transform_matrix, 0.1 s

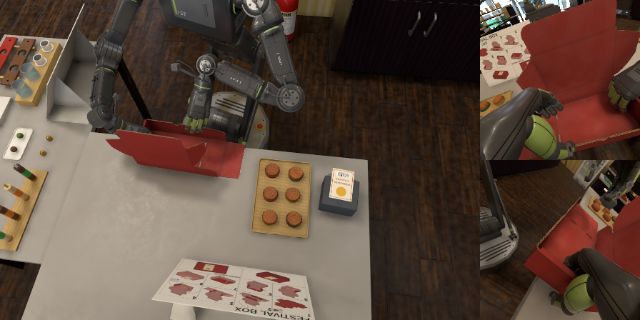R 478 -89 803, 1 -6 -100, -30 95 -6, 25, tips 15 27 124, 20 67 125, 4 67 125, -12 66 121, -27 69 109. L 380 90 928, 14 -30 -94, -93 -37 -2, 57, tips 15 -11 124, 22 -83 125, 4 -82 125, -13 -83 122, -27 -86 109. Base. Camera 916 570 2011, -38 -21 -90, -40 91 -4
right matrix: -0.954 -0.299 0.013 0.478 -0.299 0.952 -0.060 -0.089 0.006 -0.061 -0.998 0.803; gripper: 0.025; thumb: 0.015 0.027 0.124; index: 0.020 0.067 0.125; middle: 0.004 0.067 0.125; ring: -0.012 0.066 0.121; little: -0.027 0.069 0.109
left matrix: 0.347 -0.927 0.140 0.380 -0.877 -0.374 -0.302 0.090 0.333 -0.017 -0.943 0.928; gripper: 0.057; thumb: 0.015 -0.011 0.124; index: 0.022 -0.083 0.125; middle: 0.004 -0.082 0.125; ring: -0.013 -0.083 0.122; little: -0.027 -0.086 0.109
base: 0.000 0.000 0.000

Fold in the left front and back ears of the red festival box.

right matrix: -0.955 -0.295 0.012 0.478 -0.295 0.955 -0.038 -0.088 -0.001 -0.039 -0.999 0.834; gripper: 0.032; thumb: 0.015 0.023 0.124; index: 0.021 0.070 0.125; middle: 0.004 0.070 0.125; ring: -0.012 0.071 0.121; little: -0.028 0.073 0.110
left matrix: 0.347 -0.927 0.139 0.379 -0.877 -0.374 -0.303 0.089 0.333 -0.017 -0.943 0.927; gripper: 0.056; middle: 0.004 -0.083 0.125; ring: -0.013 -0.084 0.122
